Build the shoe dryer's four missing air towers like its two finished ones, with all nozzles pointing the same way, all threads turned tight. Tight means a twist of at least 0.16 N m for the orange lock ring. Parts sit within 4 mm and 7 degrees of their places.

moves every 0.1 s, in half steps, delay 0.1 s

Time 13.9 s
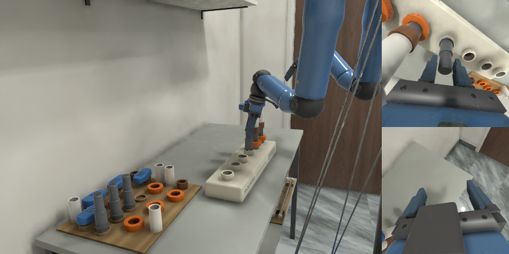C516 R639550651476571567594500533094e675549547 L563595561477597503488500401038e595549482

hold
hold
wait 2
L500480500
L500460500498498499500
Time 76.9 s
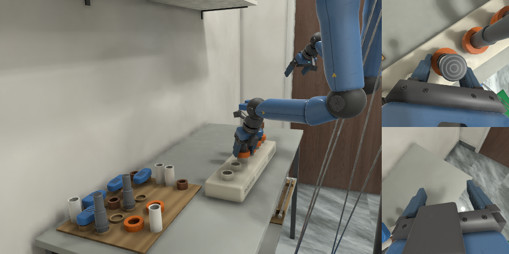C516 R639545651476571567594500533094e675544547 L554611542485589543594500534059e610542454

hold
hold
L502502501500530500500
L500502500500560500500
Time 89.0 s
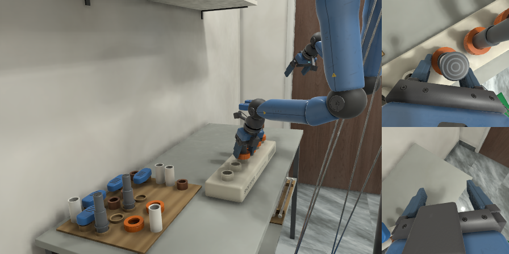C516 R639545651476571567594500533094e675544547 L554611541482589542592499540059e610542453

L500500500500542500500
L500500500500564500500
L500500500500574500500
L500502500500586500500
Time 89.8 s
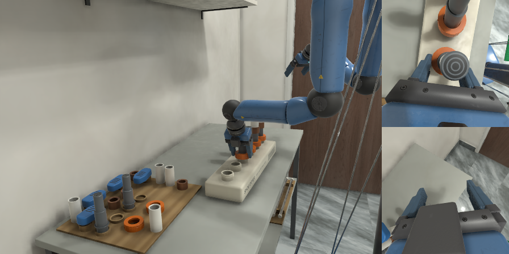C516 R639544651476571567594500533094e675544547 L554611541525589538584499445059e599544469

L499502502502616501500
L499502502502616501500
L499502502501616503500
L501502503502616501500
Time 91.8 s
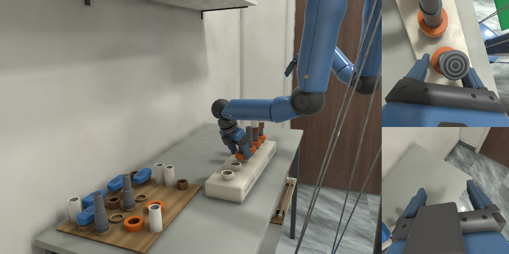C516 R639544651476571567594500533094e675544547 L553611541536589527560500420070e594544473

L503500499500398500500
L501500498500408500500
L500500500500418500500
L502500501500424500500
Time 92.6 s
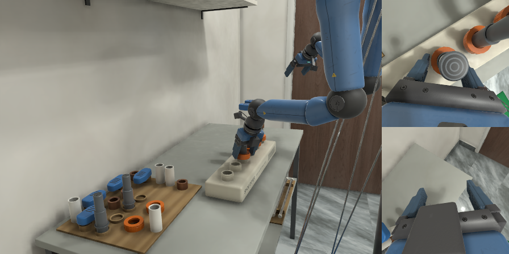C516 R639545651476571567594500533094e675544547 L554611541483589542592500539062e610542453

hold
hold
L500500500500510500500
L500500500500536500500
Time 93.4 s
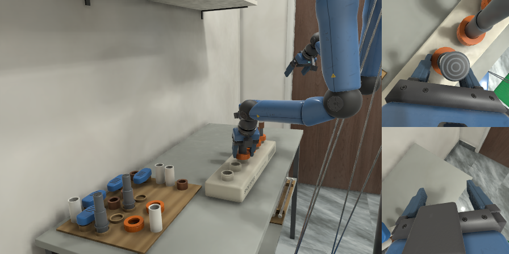C516 R639545651477571567594500533094e675544547 L554611541500589545600500501059e609543458

L499502502500602500500
L499502502500608500500
L499502502500614500500
L499502502500616500500
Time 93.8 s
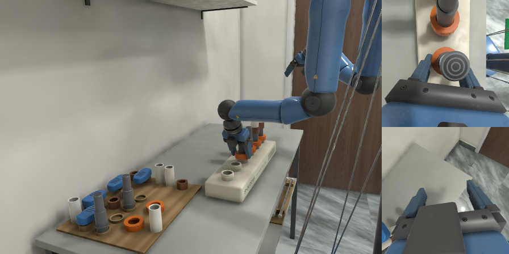C516 R639544651476571567594500533094e675544547 L554611541531589533573500432059e595544472

L499502502502618501500
L499502502502618501500
L501502503502616501500
L501500503502616501511
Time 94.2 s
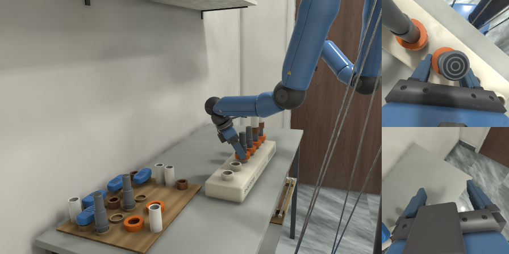C516 R639545651477571567594500533094e675544547 L553612542546589496493500400059e580540488

L501500503502586501500
L499500502502538501500
L499500502
hold
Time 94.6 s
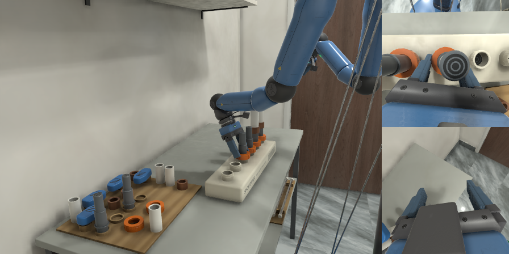C516 R639545651477571567594500533094e675544547 L553612542536589471437500422061e578537497

hold
hold
hold
L501500498500450500500
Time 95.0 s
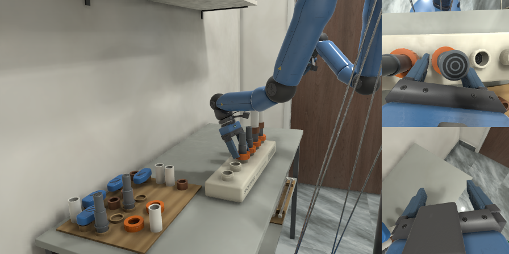C516 R639545651477571567594500533094e675544547 L553612542535589471437500422070e578538497

L501500498500402500500
L500500496500384500500
L500500496500384500500
L500500496500384500500
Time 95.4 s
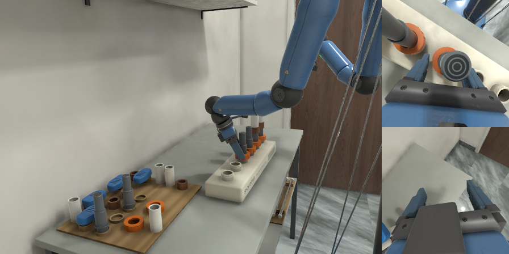C516 R639545651476571567594500533094e675544547 L553612542545589496490500400070e580540488

L501500498500384500500
L504500500500384500500
L504500500500386500500
L503500499500392500500
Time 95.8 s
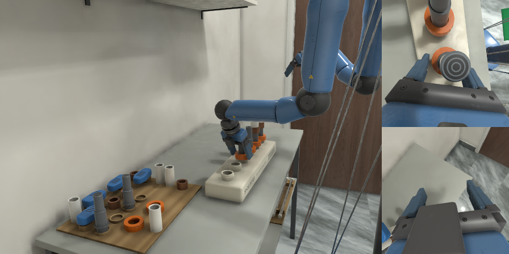C516 R639545651476571567594500533094e675544547 L554612541528589535578500438070e595544472

L501500498500398500500
L501500498500410500500
L502500501500422500500
L502500501500428500500
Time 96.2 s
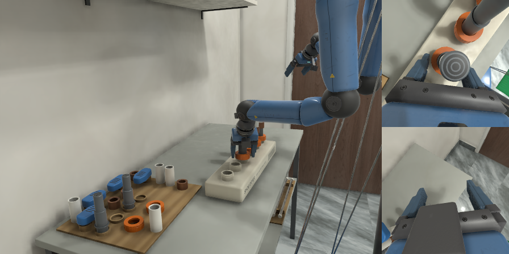C516 R639544651476571567594500533094e675544547 L554612541497589545600500506070e609543459

L500500500500440500485
L500498500501468498500
L500500500501490498500
L500500500
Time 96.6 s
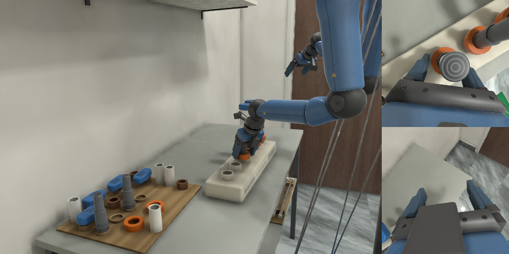C516 R639545651476571567594500533094e675544547 L554612541483589542592500539069e610542453

hold
hold
L500500500500512500500
L500500500500540500496
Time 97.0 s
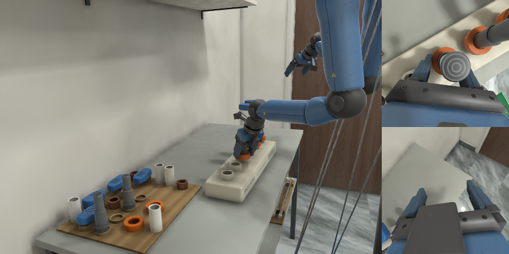C516 R639545651476571567594500533094e675544547 L554612541483589542592500539059e610542453

L498500499500562500500
L498500499500574500500
L498500499500584500500
L497500501500592500500
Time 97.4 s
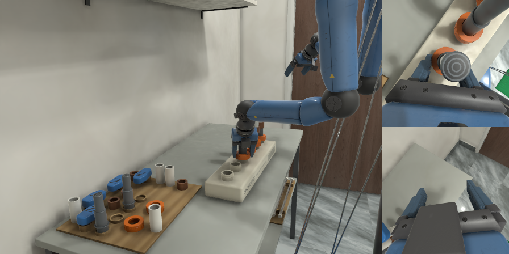C516 R639545651476571567594500533094e675544547 L554612541505589545600499491059e609543459

L499502502500602500500
L499502502502610501500
L499502502502616501500
L499502502500616500500
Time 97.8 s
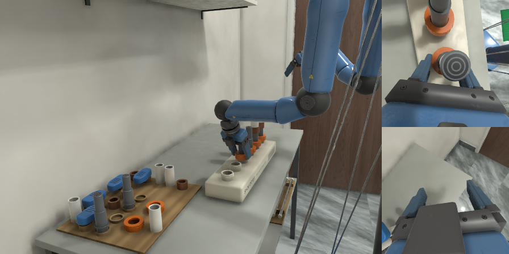C516 R639544651476571567594500533094e675544547 L554612541532589532571499430059e595544472

L499500502501616503500
L499500502501616503500
L501500503502618501500
L501500503503614499511
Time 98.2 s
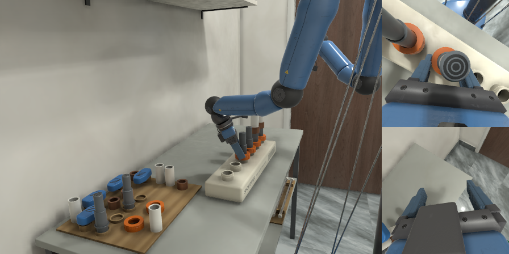C516 R639545651477571567594500533094e675544547 L553612542545589495491499400059e580540488

L501500503501580498500
L499500502500534500500
L500500500502508501500
L501500498502498501500
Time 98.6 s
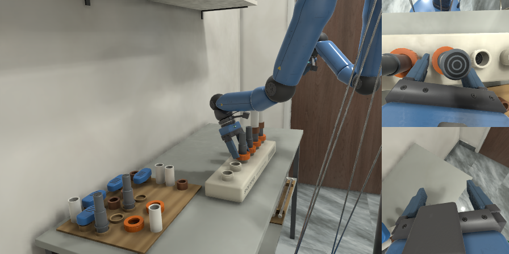C516 R639545651476571567594500533094e675544547 L553612542536589471437500422070e578537497

L501500498500464500500
L498500499500418500500
L499500497500394500500
L500500496500388500500
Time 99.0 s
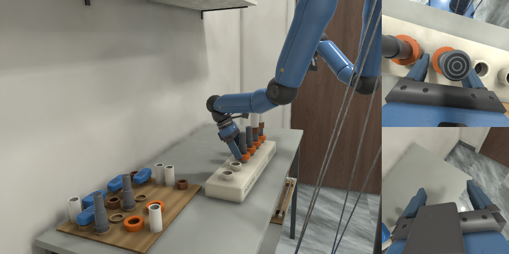C516 R639545651476571567594500533094e675544547 L553612542544589487473500404070e578539493

L502500496500386500500
L502500496500386500500
L503500499500386500500
L503500499500386500500
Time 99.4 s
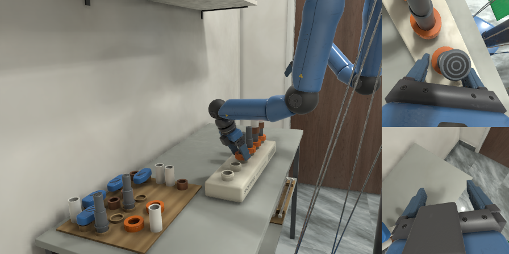C516 R639544651476571567594500533094e675544547 L553612541538589525556500417070e589543478

L503500499500390500500
L503500499500396500500
L503500499500404500500
L502500501500416500500
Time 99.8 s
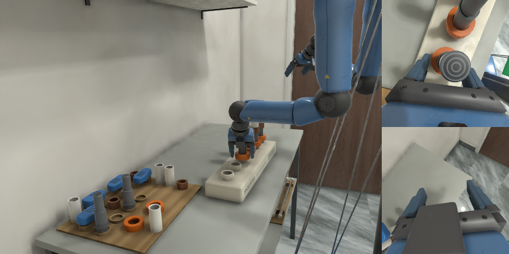C516 R639545651476571567594500533094e675544547 L554612541508589545599500483070e605543463

L500500500500424500500
L500500500500438500485
L502498501500466500500
hold
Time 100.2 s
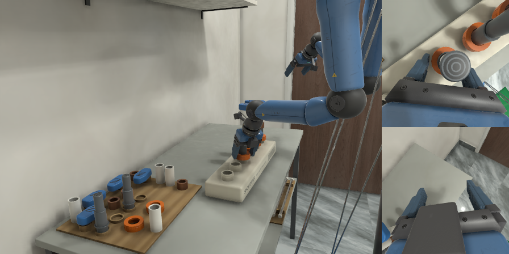C516 R639545651476571567594500533094e675544547 L554612541485589543594500533070e610542454

L500500500
hold
hold
L500500500501512498500
L500502500501540498500
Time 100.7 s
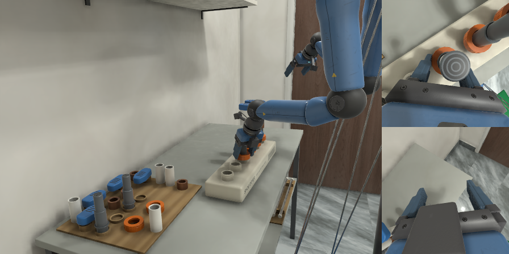C516 R639545651476571567594500533094e675544547 L554612541484589542594500535059e610542453

L500502500500564500500
L500502500500576500500
L499502502498586499500
L499502502498596499500
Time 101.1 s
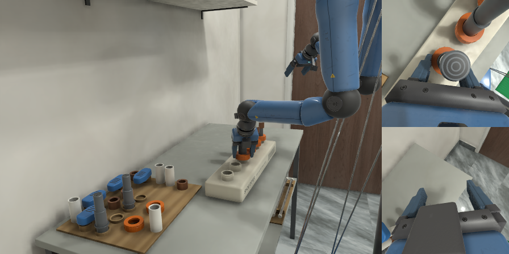C516 R639545651476571567594500533094e675544547 L554612541503589545600500493059e608543460

L499502502500604500500
L499502502501610498500
L499502502501614498500
L499502502500614500500
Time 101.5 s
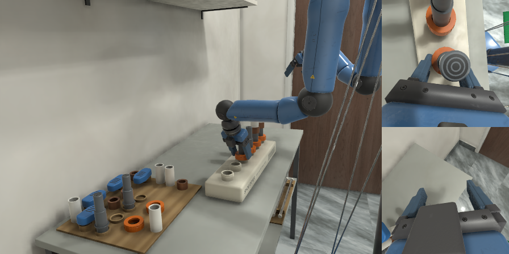C516 R639544651476571567594500533094e675544547 L553612541534589530566500425059e594544473

L501502503499614502500
L501502503500614500500
L501502503500614500500
L501502503502608501511
